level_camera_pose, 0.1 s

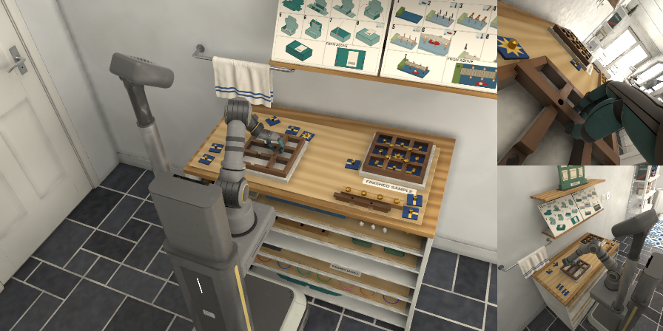R -15 1283 1447, 21 97 -9, 89 -23 -40, 13, tips 13 24 104, 18 50 106, 3 50 106. Base. Camera 1341, -7 68 73, 99 11 0
R496821612521597491589477460013t500500500i500500500m500500500 B500500500

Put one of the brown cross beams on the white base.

R496822612509600497591491459000t500502499i500499499m500498499
